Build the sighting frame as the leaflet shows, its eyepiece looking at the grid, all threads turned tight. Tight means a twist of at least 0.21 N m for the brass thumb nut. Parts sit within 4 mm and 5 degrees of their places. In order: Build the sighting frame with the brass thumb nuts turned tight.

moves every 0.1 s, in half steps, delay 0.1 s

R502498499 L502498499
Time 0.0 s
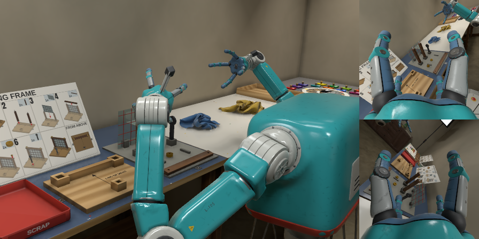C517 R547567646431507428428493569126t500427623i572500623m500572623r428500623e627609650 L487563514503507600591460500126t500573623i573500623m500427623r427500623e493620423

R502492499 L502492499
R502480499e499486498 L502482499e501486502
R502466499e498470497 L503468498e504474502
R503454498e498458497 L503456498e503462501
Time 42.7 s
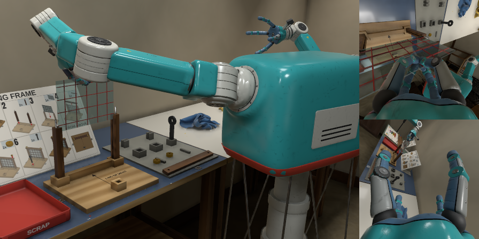C517 R583535673411507455454494589126t500427623i572500623m500572623r428500623e658577648 L427563560541583538491463592000t500506621i507500623m500492622r493500622e450534485

L501514497t501473477i459499453m502539457r538499457
L501530497t501473477i459499453m502539457r538499457
L501546497t501473477i459499453m502539457r538499457
L502558499t501473477i459499452m502539457r538499457
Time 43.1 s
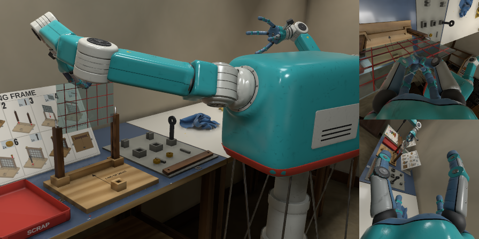C517 R583535673411507455454494589126t500427623i572500623m500572623r428500623e658577648 L427567560541583538491463592000t500506621i507500623m500492622r493500622e450536484

L502566499t501473477i459499452m502539457r538499457
L502570499t501473477i459499452m502539457r538499457
L499570498t501473477i459499452m502539457r538499457
L499566498t501473477i459499452m502539457r538499457
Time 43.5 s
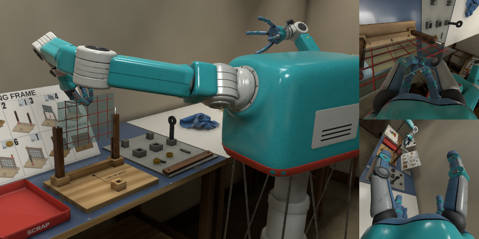C517 R583535673411507455454494589126t500427623i572500623m500572623r428500623e658577648 L427582560541583538491463592000t500506621i507500623m500492622r493500622e450540483

L502560499t501473477i459499452m502539457r538499457
L502548499t501474477i459499452m502539457r538499457
L502536499t501474477i459499452m502539457r538499457
L501524497t501474477i459499452m502539457r538499457
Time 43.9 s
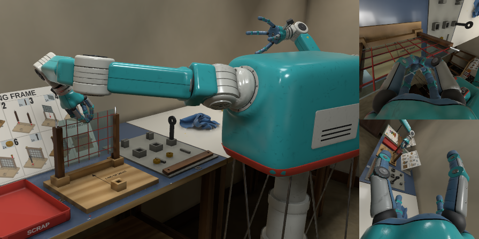C517 R583535673411507455454494589126t500427623i572500623m500572623r428500623e658577648 L427595560541583538491463592000t500506621i507500623m500492622r493500622e449544483

L501514497t501474477i459499452m502539457r538499457
L502506499t501474477i459499452m502539457r538499457
L502504499t501474477i459499452m502539457r538499457
Lt501474477i459499452m502539457r538499457
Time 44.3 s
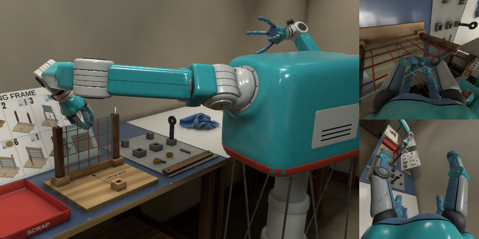C517 R583535673411507455454494589126t500427623i572500623m500572623r428500623e658577648 L427600560541583538491462592000t500506621i507500623m500492622r493500622e449546483

Lt501474477i459499452m502539457r538499457
Lt501474477i459499452m502539457r538499457
Lt501474477i459499452m502539457r538499457
Lt502474477i459499452m502539457r538499457
Lt502474477i459499452m502539457r538499457
Lt501479484i465499466m502533470r532499470
Lt500492495i485499491m501513492r513499492
Lt500501500i501500500m500499500r499500500
Lt500502500i502500500m500498500r498500500
L502496499t500502500i503500500m500497500r497500500
L500496500t500503500i504500500m500496500r497500500
L499490498t500514500i515500500m500487500r487500500
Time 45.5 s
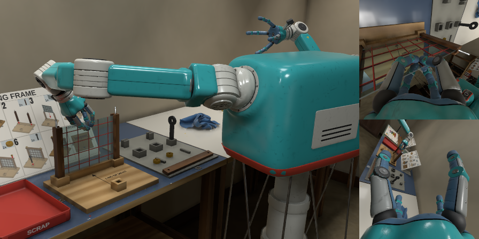C517 R583535673411507455455494589126t500427623i572500623m500572623r428500623e658577648 L427600560541583538491463592006t500509622i509500623m500489623r490500623e449546483

L497476495t500525499i523500499m500477499r477500499
L499460494t500528500i527500500m500474500r474500500
L513450502496500505500i520500500m500480500r480500500
L533446515493500508500t500508501
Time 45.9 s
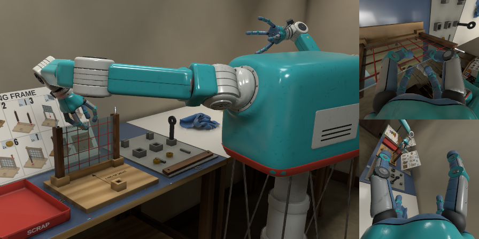C517 R583535673411507455454494589126t500427623i572500623m500572623r428500623e658577648 L426596559541583538491463592048t500532622i529500623m500470623r471500622e449544483

L561452531490498512500t500502501r495500500
L584466544487498514500e501474511
L600478549483498516500
L611486548483498516500
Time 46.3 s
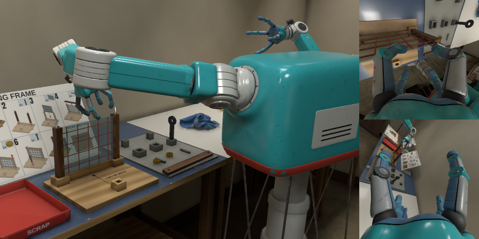C517 R583535673411507455454494589126t500427623i572500623m500572623r428500623e658577648 L438587566533589531493469595067t500541623i540500623m500460623r460500623e450539483

L616492541484498517500
L620498534484498517500
L621502529483498516500
L622506526483498516500
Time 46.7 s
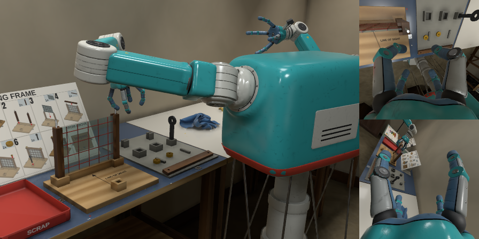C517 R583535673411507455455494589126t500427623i572500623m500572623r428500623e658577648 L466586576519596519495482598068t500541623i540500623m500459623r460500623e448537496

L620514525484496517500e503500600
L617524524484496517500e510498610
L612540524485498515500
L604554526487498514500
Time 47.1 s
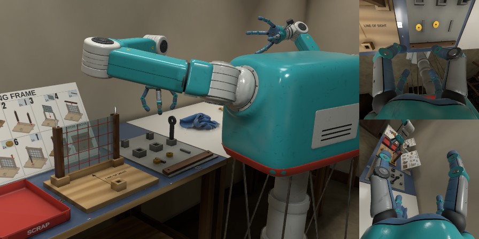C517 R583535673411507455455494589126t500427623i572500623m500572623r428500623e658577648 L488589581508599509494492600068t500541623i540500623m500459623r460500623e449537513

L586572530491498509500
L570590531494498505500
L554604530
L541608530
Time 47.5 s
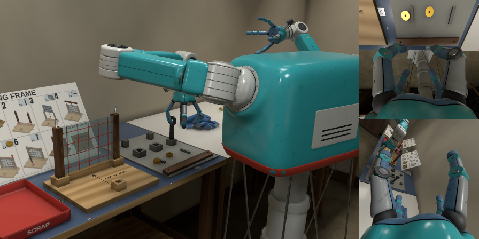C517 R583535673411507455455494589126t500427623i572500623m500572623r428500623e658577648 L507606588500600501493499600068t500541623i540500623m500459623r460500623e456545536

L529604525
L521592518
L513574511
L507554505
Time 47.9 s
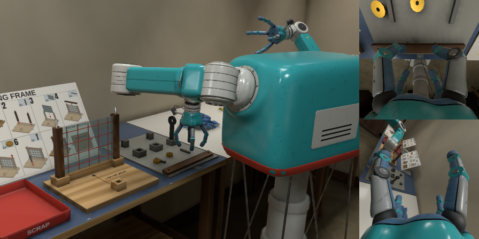C517 R583535673411507455455494589126t500427623i572500623m500572623r428500623e658577648 L514628594500600500493500600068t500540623i540500623m500459623r460500623e462560545

L503534501
L501518497
L501506497
hold
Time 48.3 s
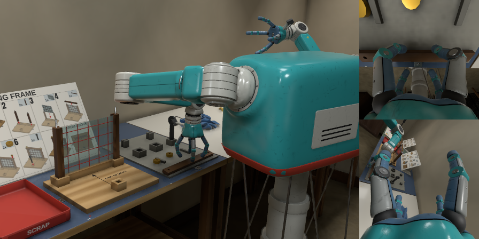C517 R583535673411507455455494589126t500427623i572500623m500572623r428500623e658577648 L515637594500600500493500600068t500540623i540500623m500459623r460500623e464566546

hold
hold
hold
L500500500t500495500i495500500m500505500r504500500
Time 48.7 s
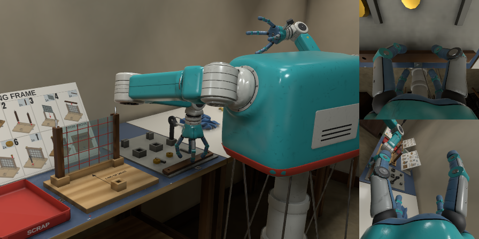C517 R583535673411507455455494589126t500427623i572500623m500572623r428500623e658577648 L515638594500600501493499600068t500540623i540500623m500459623r460500623e464566546

L500502500
L500508500501500502500t500495500i495500500r505500500e502498504
L500512500t500499500i499500500m500501500r501500500
L500512500t500490497i487500496m500513497r513500497
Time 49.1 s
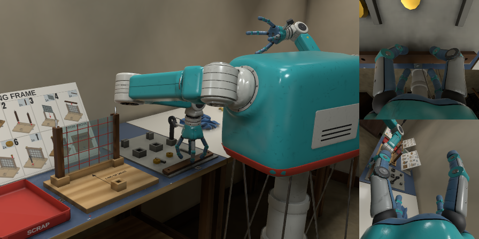C517 R583535673411507455454494589126t500427623i572500623m500572623r428500623e658577648 L514639595500600501493499600059t500536623i536500623m500463623r463500623e464566546

L501514497t500498500i498500500m500503500r502500500
L501510497t500492498i489500498m500511498r511500498
L502506499t500503501i504500502m500496502r496500502
hold
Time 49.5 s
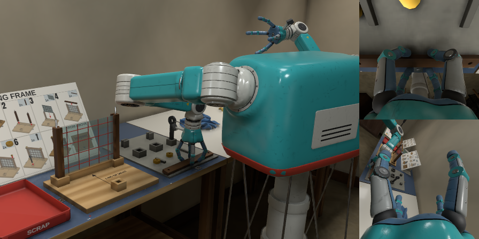C517 R583535673411507455454494589126t500427623i572500623m500572623r428500623e658577648 L514642595499600501493499600047t500530622i530500622m500470622r470500622e464567546

Li506500501
hold
Lt500501500i501500500m500499500
Lt500496500i496500500m500505500r505500500
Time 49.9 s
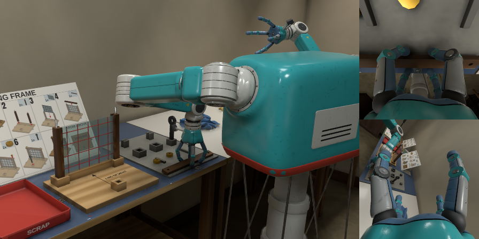C517 R583535673411507455454494589126t500427623i572500623m500572623r428500623e658577648 L514643595499600501493499600053t500533623i534500623m500467623r466500623e465568547

Li495500500
Lt500496500i495500500m500506500r506500500
Lt500496500i495500500m500506500r506500500
Lt500496500i495500500m500506500r506500500
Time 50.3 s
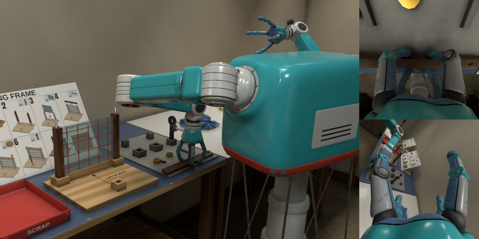C517 R583535673411507455455494589126t500427623i572500623m500572623r428500623e658577648 L514643595499600501493499600045t500529623i530500623m500471623r471500623e465568547

Lt500499500i499500500m500502499r502500499
Lt500487495i480500492m500520491r521500491
Lt500474486i463500477m500537476r537500476
Lt500466478i455500465m500544465r544500465
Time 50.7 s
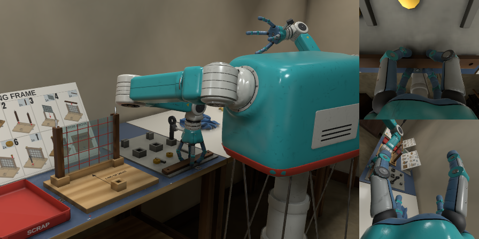C517 R583535673411507455455494589126t500427623i572500623m500572623r428500623e658577648 L514643595499600501493499600039t500527623i527500623m500475623r474500623e465568547

Li457500466m500542467r542500467
Li458500467
Lt500469480
hold
L501496497
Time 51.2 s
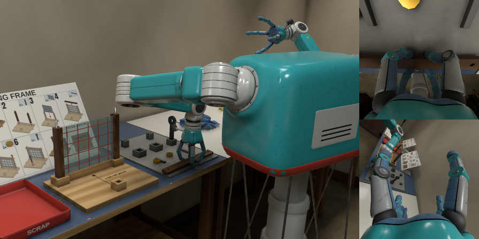C517 R583535673411507455455494589126t500427623i572500623m500572623r428500623e658577648 L514643595499600501493499600035t500525622i525500622m500476622r476500622e465568547

L501486497
L499474498
L490456494
L479440486
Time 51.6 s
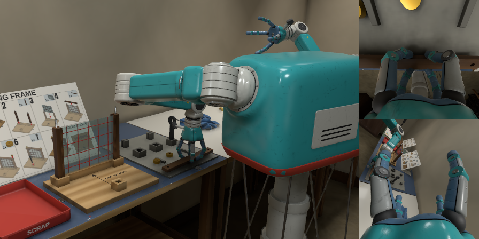C517 R583535673411507455454494589126t500427623i572500623m500572623r428500623e658577648 L514639594499600501493499600035t500525622i525500622m500476622r476500622e464566546

L462428475
L445420464499500498500
L428418454496500497500
L418422448
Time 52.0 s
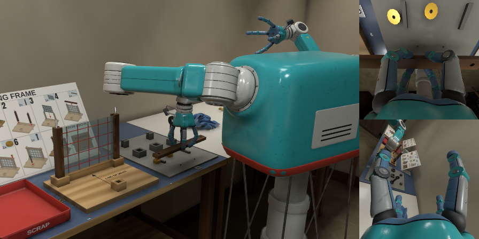C517 R583535673411507455454494589126t500427623i572500623m500572623r428500623e658577648 L504624588500600501493499600035t500525622i525500622m500476622r476500622e457557538

L415420445497502499500
L415420445496502497500
L415422445
L413422446496500497500
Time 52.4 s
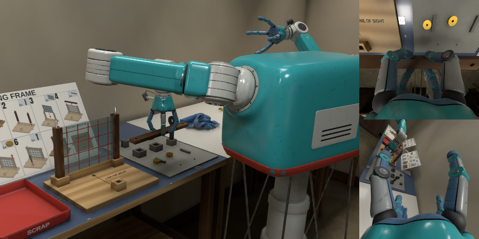C517 R583535673411507455454494589126t500427623i572500623m500572623r428500623e658577648 L483605575501600499494501600035t500525622i525500622m500476622r476500622e448542512

L412424449
L410426453497500499500e505456418
L404428455497500499500
L400434460496500497500
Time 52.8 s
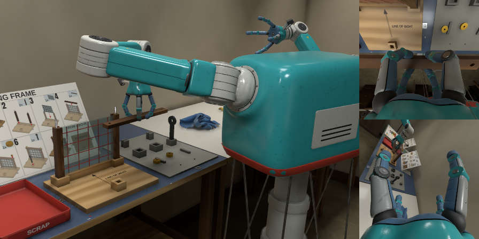C517 R583535673411507455454494589126t500427623i572500623m500572623r428500623e658577648 L466591565503600497494503600035t500525621i525500622m500476622r476500622e449535498

L395448472
L390462484497502499500
L394480497497502499500
L407498508
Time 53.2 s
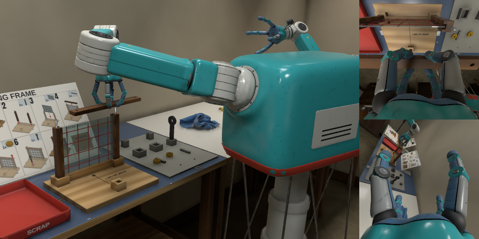C517 R583535673411507455455494589126t500427623i572500623m500572623r428500623e658577648 L443581560505600495495505600035t500525621i525500622m500476622r476500622e450532490

L431512511
L455518508498500501500
L478514505
L494510501
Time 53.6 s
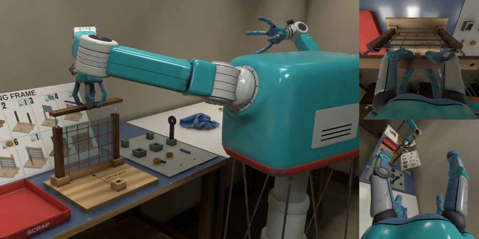C517 R583535673411507455455494589126t500427623i572500623m500572623r428500623e658577648 L429584562506600494495506600035t500525621i525500622m500476622r476500622e449534496

hold
hold
hold
Li458501467m501541468r541501468
hold
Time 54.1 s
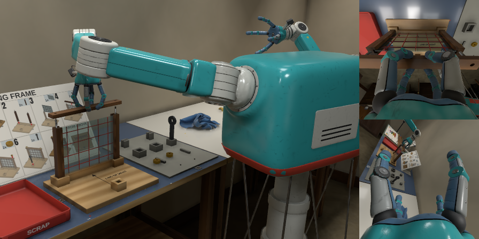C517 R583535673411507455455494589126t500427623i572500623m500572623r428500623e658577648 L429585562505600494495506600035t500525621i525500622m500476622r476500622e449535496

hold
L502498499
L502500499
L501504497
L501506497
L502508499
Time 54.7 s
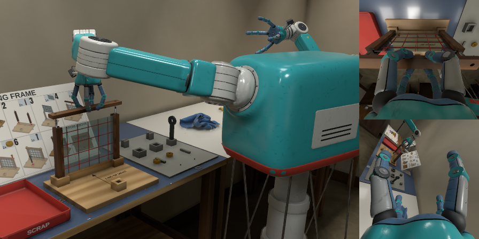C517 R583535673411507455455494589126t500427623i572500623m500572623r428500623e658577648 L429586562505600494495506600035t500525621i525500622m500476622r476500622e449535496

L502508499
L502508499
L501508497
L502508499
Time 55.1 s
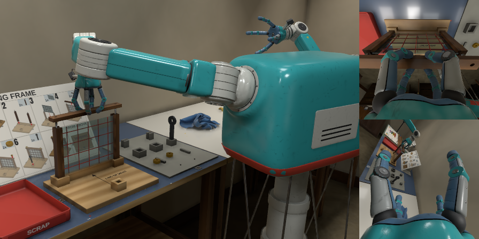C517 R583535673411507455455494589126t500427623i572500623m500572623r428500623e658577648 L429588562505600494495506600035t500525621i525500622m500476622r476500622e449536496

L502506499
L502506499
L501508497i458501467m501541468r541501469
L501508497
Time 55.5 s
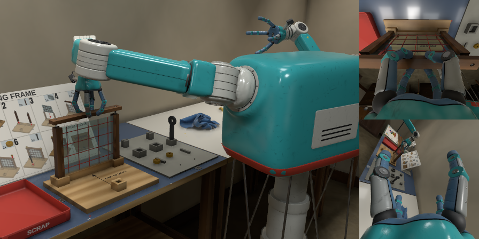C517 R583535673411507455455494589126t500427623i572500623m500572623r428500623e658577648 L429590562505600494495506600035t500525621i525500622m500476622r476500622e448537496

L502508499i458501467m501541468r541501469
L502508499i458501467m501541468r541501469
L500508500i458501467m501541468r541501469
L499506498i458501467m501541468r541501469
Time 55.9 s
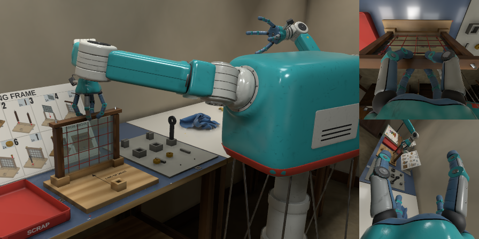C517 R583535673411507455455494589126t500427623i572500623m500572623r428500623e658577648 L429593562505600494495506600035t500525621i525500622m500476622r476500622e448538496

L501504497i458501467m501541469r541501469
L502496499t500469480i458501467m501541469r541501469
Li458501467m501541469r541501469
Li458501467m501541469r541501469
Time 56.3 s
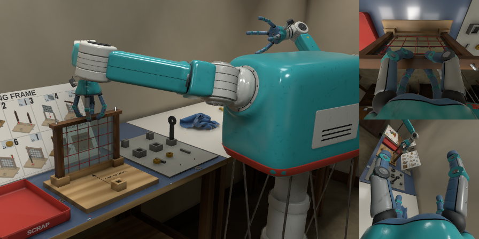C517 R584535673411507455455494589126t500427623i572500623m500572623r428500623e658577648 L429594562505600494495506600035t500525621i525500622m500476622r476500622e448538496

L501498497i458501467m501541469r541501469
Li458501467m501541469r541501469
Li458501467m501541469r541501469
Lt500477488i467501480m501532481r532501481
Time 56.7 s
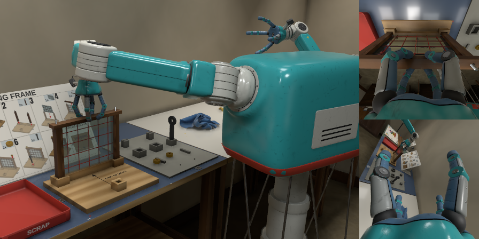C517 R583535673411507455454494589126t500427623i572500623m500572623r428500623e658577648 L429594562505600494495506600035t500525621i525500622m500476622r476500622e448538496

Lt500493497i489500496m500511496r511500496
Lt500501500i501500500m500499500r499500500
Lt500502500i502500500m500498500r498500500
Lt500502500i502500500m500498500r498500500
L500496500t500503500i503500500m500496500r496500500
L502492499t500514500i514500500m500485500r485500500
L505480502500498500500t500517501i516500500m500482500r482500500
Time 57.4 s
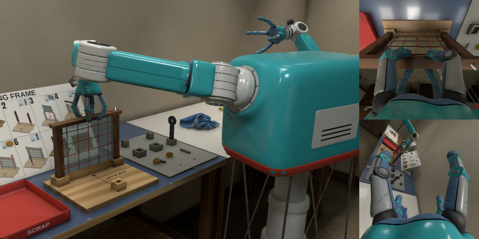C517 R583535673411507455454494589126t500427623i572500623m500572623r428500623e658577648 L429594562505600494495506600043t500529622i529500622m500472622r472500622e448538496

L514466504501496502500t500510501i511500500m500489500r489500500
L533454515501488502500t500502500i504500500r496500500
L554452526501478502500t500498500
L580464539502470504500t500499500
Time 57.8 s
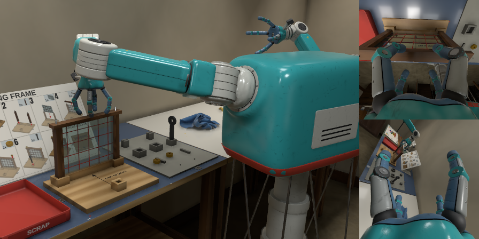C517 R583535673411507455454494589126t500427623i572500623m500572623r428500623e658577648 L434586565505600495488506599071t500542623i542500623m500458623r458500623e449535498

L595478547503464505500
L606492551502458504500
L609508549502456504500
L606528546502456504500
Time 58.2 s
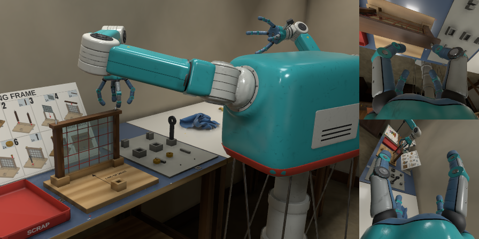C517 R583535673411507455454494589126t500427623i572500623m500572623r428500623e658577648 L452583574503600497465504593070t500542623i542500623m500458623r458500623e449534503

L599548543502456504500e505510556
L585568537502460504500
L569582532504464503500
L551598528503472501500
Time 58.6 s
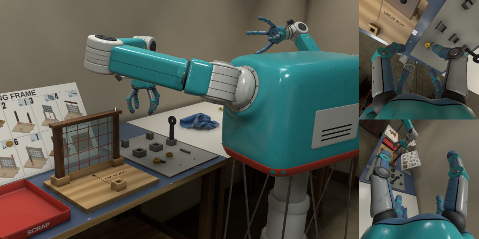C517 R583535673411507455455494589126t500427623i572500623m500572623r428500623e658577648 L472593584500600499437501578070t500542623i542500623m500458623r458500623e450537516

L534608523503482501500
L524612519503490501500
L517606516
L512588510
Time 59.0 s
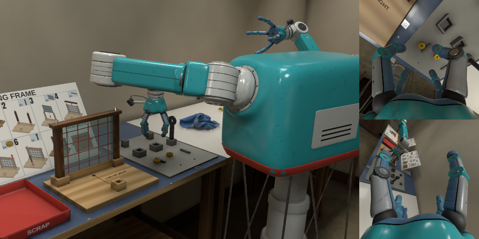C517 R583535673411507455455494589126t500427623i572500623m500572623r428500623e658577648 L481617590499600501426499568070t500542623i542500623m500458623r458500623e451549525

L507566505
L505540502
L503518501
L499506498500500500500
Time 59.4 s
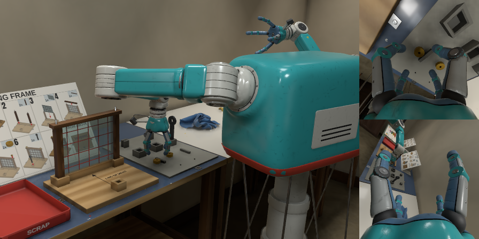C517 R583535673411507455455494589126t500427623i572500623m500572623r428500623e658577648 L483632592499600501426499567070t500542623i542500623m500458623r458500623e453558529

hold
hold
L502496499
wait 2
Lt500491501m500505501
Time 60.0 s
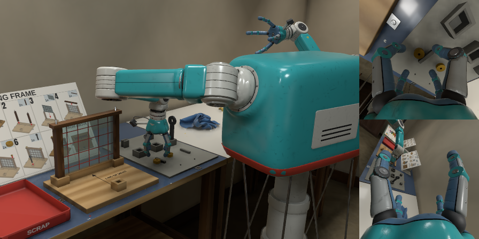C517 R583535673411507455455494589126t500427623i572500623m500572623r428500623e658577648 L483633592499600501426499567070t500542623i542500623m500458623r458500623e453559529

Lt500492501m500504501
Lt500491501m500504501
Lt500491499m500505500
Lt500493499m500506500
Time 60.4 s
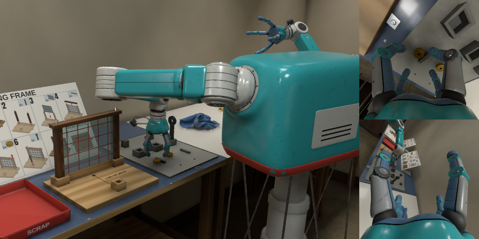C517 R583535673411507455454494589126t500427623i572500623m500572623r428500623e658577648 L483633592499600501426499567057t500532624i542500623m500462624r458500623e453559529

Lm500506500
Lm500505500
Lm500505500
Lm500506499
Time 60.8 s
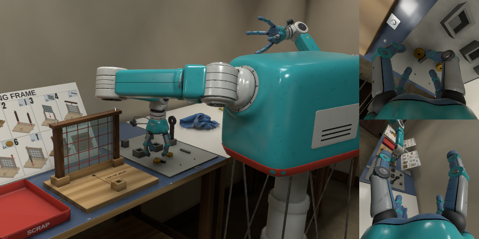C517 R583535673411507455454494589126t500427623i572500623m500572623r428500623e658577648 L483633592499600501426499567045t500527623i542500623m500468623r458500623e453559529

hold
Lm500503500
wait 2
L501500497
L502504499
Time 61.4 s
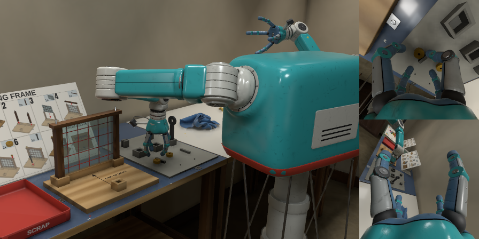C517 R583535673411507455454494589126t500427623i572500623m500572623r428500623e658577648 L483633592499600501426499567040t500527623i542500623m500473623r458500623e453559529

L502510499
L502514499
L501520497
L501522497
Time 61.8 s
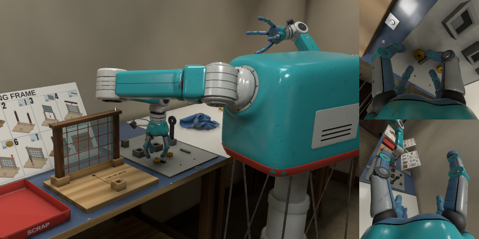C517 R583535673411507455455494589126t500427623i572500623m500572623r428500623e658577648 L483636592499600501426499567040t500527623i542500623m500473623r458500623e453560529

L501522497
L500518500
L500512500
L502506499
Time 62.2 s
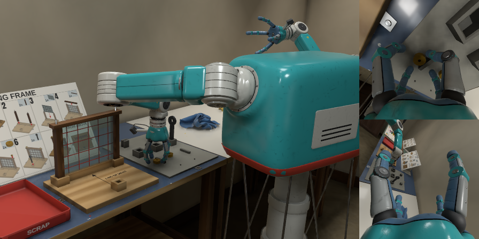C517 R583535673411507455455494589126t500427623i572500623m500572623r428500623e658577648 L483641592499600501426499567040t500527623i542500623m500473623r458500623e454563530

hold
hold
hold
Lt500495502m500503501
hold
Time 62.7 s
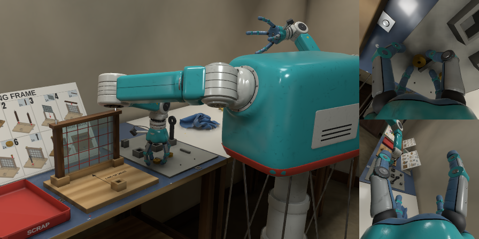C517 R583535673411507455454494589126t500427623i572500623m500572623r428500623e658577648 L483642592499600501426499567040t500527623i542500623m500474623r458500623e454564530

Lt500495502m500503501
Lt500493500m500504501
Lt500492499
Lt500491498m500504501
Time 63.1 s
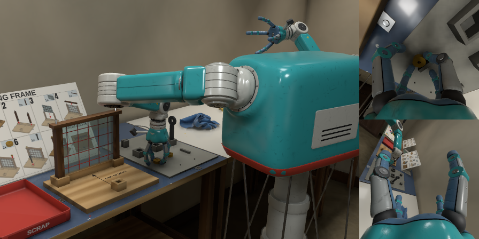C517 R583535673411507455455494589126t500427623i572500623m500572623r428500623e658577648 L483642592499600501426499567028t500519625i542500623m500477625r458500623e454564530

Lm500505500
Lt500492497
Lt500491496m500507498
Lt500489495
